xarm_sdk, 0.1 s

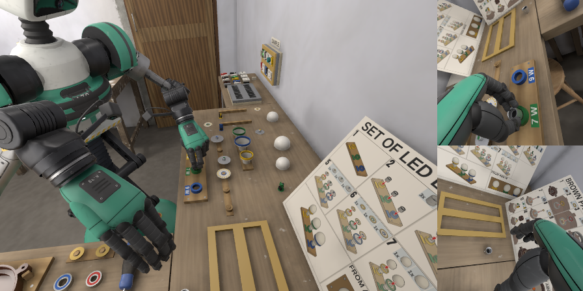R 572 -240 981, 0 0 -100, 100 0 0, 96, tips 15 -12 123, 21 106 124, 4 106 125, -13 107 122, -28 104 102. L 459 75 846, 3 2 -100, -83 55 -1, 14, tips 16 -32 124, 23 -60 125, 7 -62 126, -10 -43 56, -22 -41 51. Base. Camera 797 -351 1297, -40 71 -58, 89 46 -6
right.set_servo_cartesian([572.5, -239.9, 980.7, -180.0, 0.0, 90.0])
right.set_gripper_position(850)
right.move_thumb(15.0, -12.0, 123.1)
right.move_index(21.1, 105.6, 124.2)
right.move_middle(4.0, 106.3, 125.3)
right.move_ring(-12.5, 106.7, 121.6)
right.move_little(-28.1, 104.4, 102.2)
left.set_servo_cartesian([458.9, 75.4, 846.1, -179.2, 1.8, -123.5])
left.set_gripper_position(126)
left.move_thumb(15.6, -31.6, 123.8)
left.move_index(23.3, -60.0, 124.6)
left.move_middle(6.9, -61.7, 125.7)
left.move_ring(-10.0, -42.9, 56.1)
left.move_little(-21.8, -41.5, 51.2)
base.move(0.0, 0.0, 0.0)

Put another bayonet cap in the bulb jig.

right.set_servo_cartesian([572.5, -239.8, 980.8, -180.0, 0.0, 90.0])
left.set_servo_cartesian([458.5, 75.5, 841.9, -179.2, 1.8, -123.5])
left.set_gripper_position(1)
left.move_thumb(15.6, -44.4, 119.8)
left.move_index(23.1, -56.2, 123.5)
left.move_middle(6.1, -53.5, 122.3)
left.move_ring(-10.1, -43.1, 55.8)
left.move_little(-21.2, -40.8, 51.4)
